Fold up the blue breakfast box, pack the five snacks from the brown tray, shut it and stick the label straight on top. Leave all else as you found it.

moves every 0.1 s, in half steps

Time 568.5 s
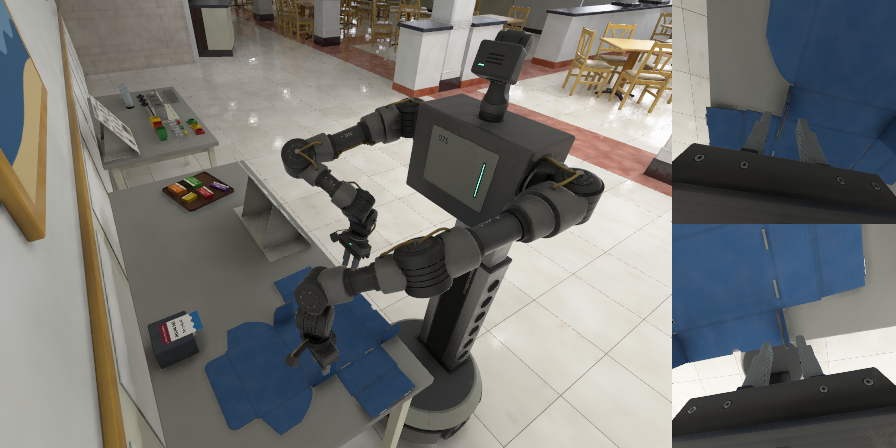C538 R520721471483598488443500582033e478628496 L499721380506600504443500582035e550624378

hold
R502520499497502503500 L498520501
R502540499495502505500 L496542501500502500497
R501554504494502508500 L493556506
R499550504494502508500 L491550505
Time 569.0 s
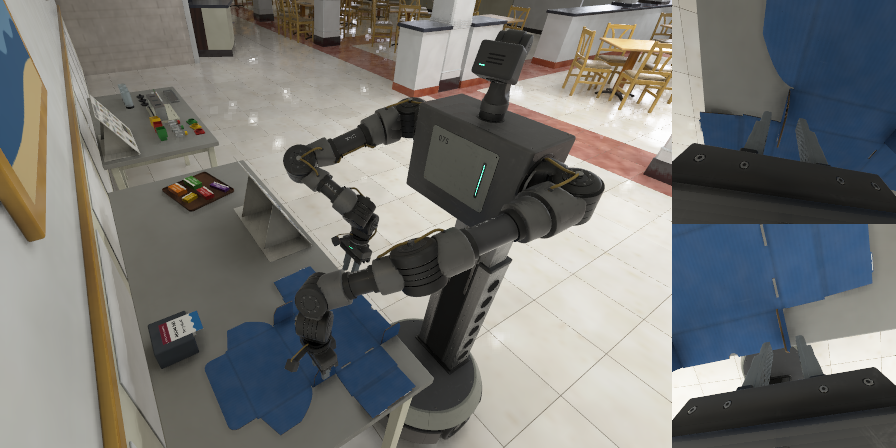C538 R520727470480597486444500583033e480634497 L498727380506600504444500583035e549629384

R501532504 L495532504498502501500
R500512500 L498514501
R501500498501500502500
R501500498501500502494 L502502499500500500494
hold
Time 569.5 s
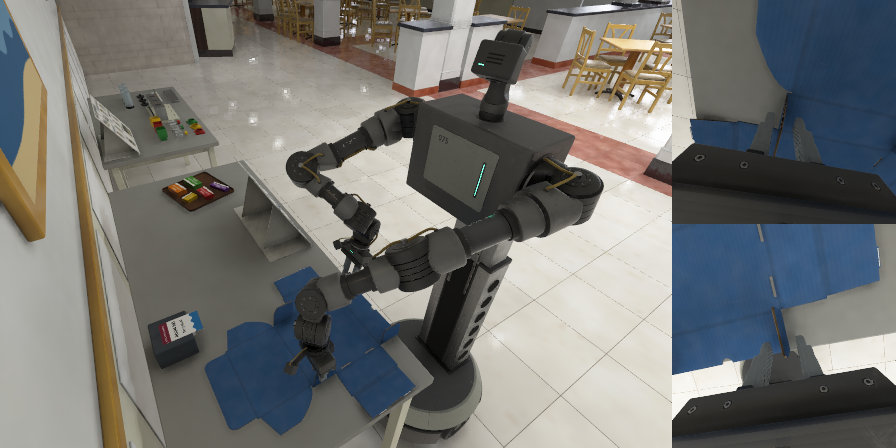C538 R520731471477596485444500583033e481639497 L498732381506600504444500583026e549634390

L501500502500500500494
hold
R501500502500500500494 L500498500500500500494
hold
R500500500500500500494 L499500498500500500495
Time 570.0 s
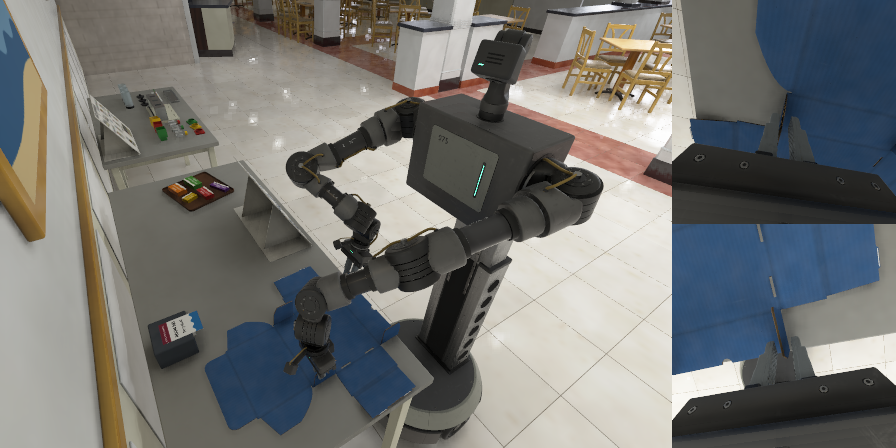C538 R520731471477596485444500583021e481639497 L498731381506600504444500583014e549634390

L500500500
R500500500500500500495 L501500502500500500497
hold
R500498500500500500497 L500500500501500502497
hold
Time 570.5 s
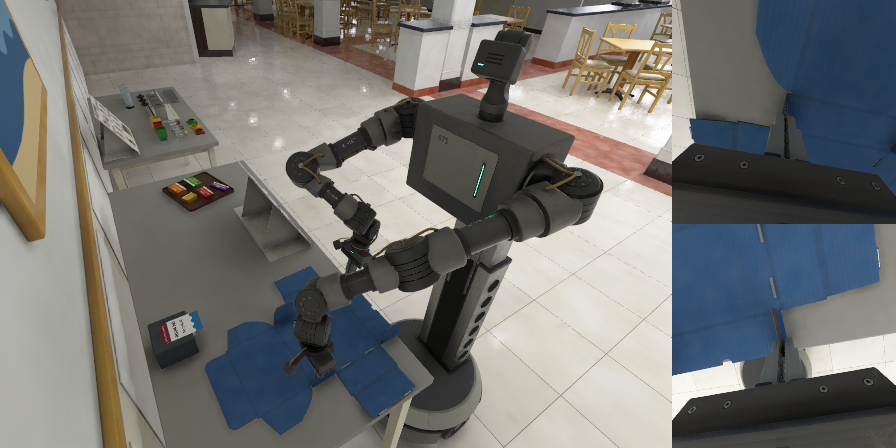C538 R520731471477596485444500583005e481639497 L498732381506600504444500583003e549634389

R500500500500500500497 L500500500500500500500
L500500500500500500504
R501500498 L501500498
R509500489 L508500490
R519500478500502500500 L515500479500502500500
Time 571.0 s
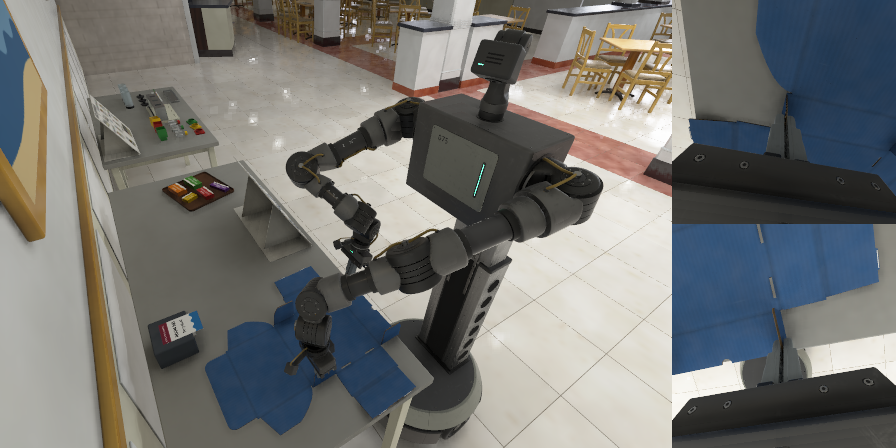C538 R520731470477596485444500583002e482639496 L498732380505600504444500583002e549633387

R530500465500502500504e526502437 L524500466
R538500456e534492418 L530500459500502500500
R538500456499502498500e537482415 L530500459500502500500
R531500462501502498500 L528500467498502501500
R512496476508502490500 L525498485492502510500
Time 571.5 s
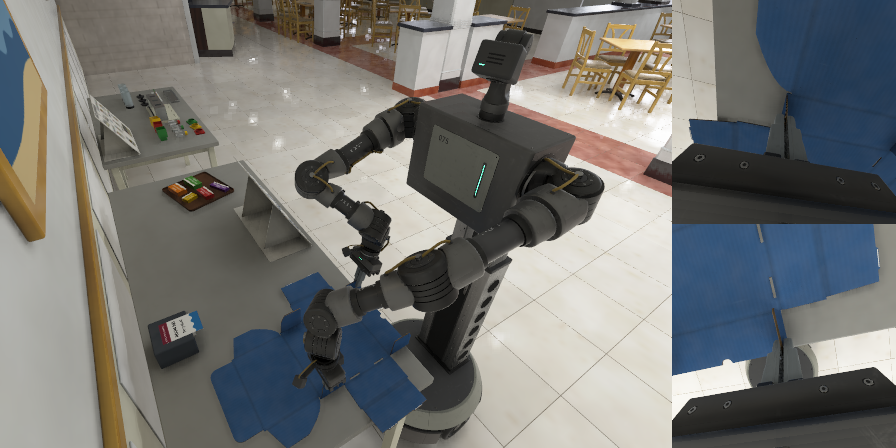C538 R527731462477596486446500584002e489637479 L504732372505600504446500584002e554631374

R496490485513500478500e467480544 L521490500484502523500e558492401
R482486488517500470500e451474571 L515484510480500532500e566498401
R477484485516500469500 L516484514478502535500
R477486484516502469500 L519486516480502534500
R477486484516502469500 L522488519480502534500
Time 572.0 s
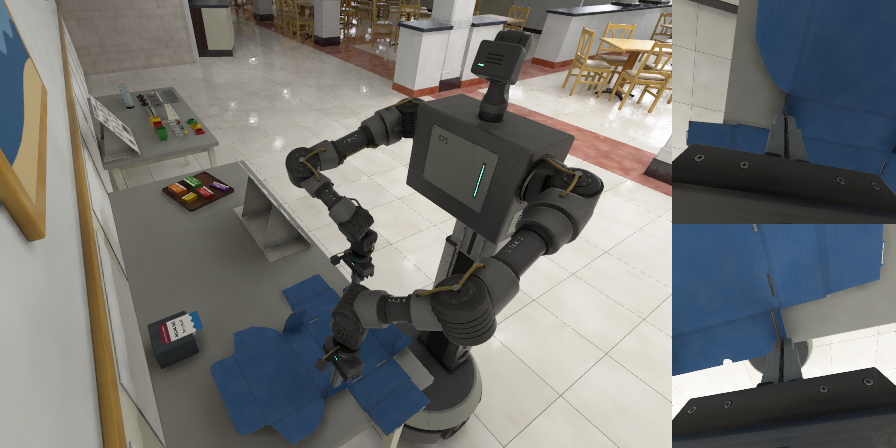C538 R526729459496600499445499584003e482631488 L508729372484598488445502584003e566629354

R476490482517502470500 L522492521482502534500
R472494481517502470500 L525496522482502534500
R474498480516502469500 L525500522482504534500
R474504480515502471500 L525506522482504532500
R471508479511502478500 L525510522484504525500
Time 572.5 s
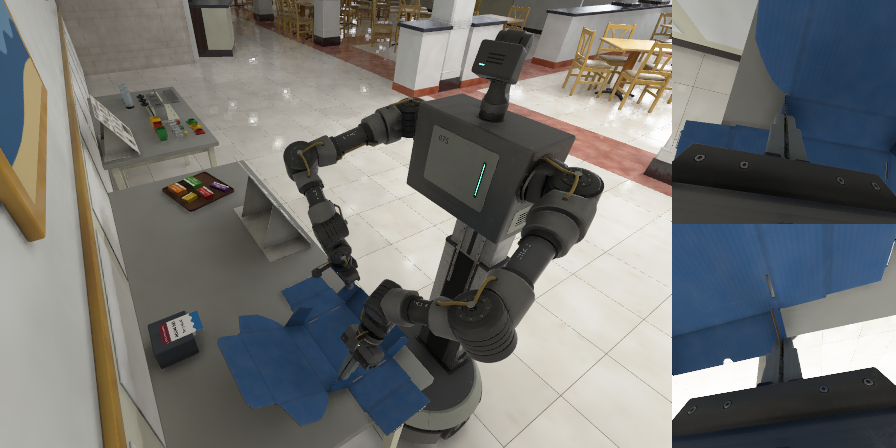C538 R520726455525595518445499584002e481628489 L514726376453583469445500584003e573634349

R471512479506502486500 L527516522488502518500
R466516476494502502500 L529520523499502504500
R464520475486502516504 L532524526506502492500
R464524475480504524500 L534530526510504485500
R463526473479504529500 L535532528512504482500
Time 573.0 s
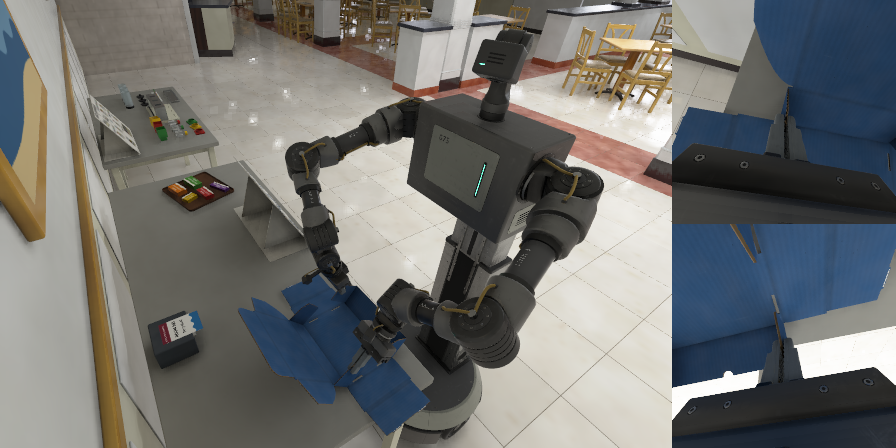C538 R513728451524596517445499583003e481627487 L520727380447578465445500583003e575639350

R462530473479502531500 L534536526511504480500e499508502
R464532475479502529500 L530538525511502480500
R466536476482502526500 L529542521510502483500
R472538481484502519500 L524542520509502487500
R480540487 L516538514508502490504
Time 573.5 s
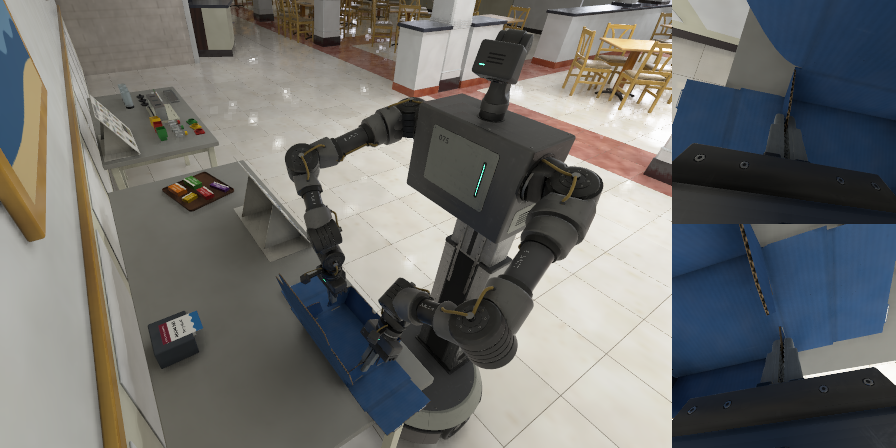C538 R506734446504600503445500584003e481630488 L528733385456585471445500584003e576642351

R490540492495502505500 L506530507
R497540497 L500524500503502497500
R500538500 L499522498
R501528504 L499522496
R502518506 L495526495
